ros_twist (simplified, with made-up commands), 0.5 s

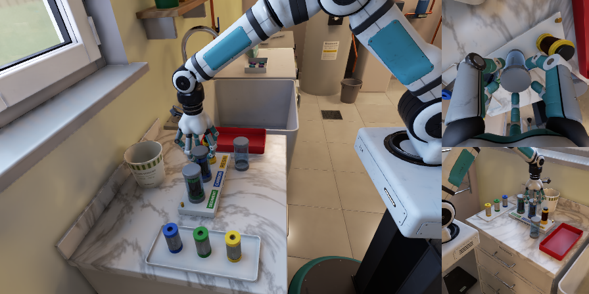R 651 -99 154, 0 0 -100, -100 -1 0, 67, tips 0 -42 146, 40 -13 146, 24 33 146, -25 35 146, -40 -13 146. Base. Camera 479 557 650, 12 -80 -59, -99 -9 -8

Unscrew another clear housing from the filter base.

twist: {linear: {x: 0.000, y: 0.000, z: -0.004}, angular: {x: 0.01, y: 0.00, z: -0.01}}
gripper: {position: 0.054}
thumb: {thumb_x: 0.000, thumb_y: 0.012, thumb_z: 0.001}
index: {index_x: -0.011, index_y: 0.005, index_z: 0.001}
middle: {middle_x: -0.008, middle_y: -0.011, middle_z: 0.001}
ring: {ring_x: 0.007, ring_y: -0.010, ring_z: 0.001}
little: {little_x: 0.011, little_y: 0.003, little_z: 0.001}
cmd_vel: {linear: {x: 0.000, y: 0.000}, angular: {z: 0.000}}
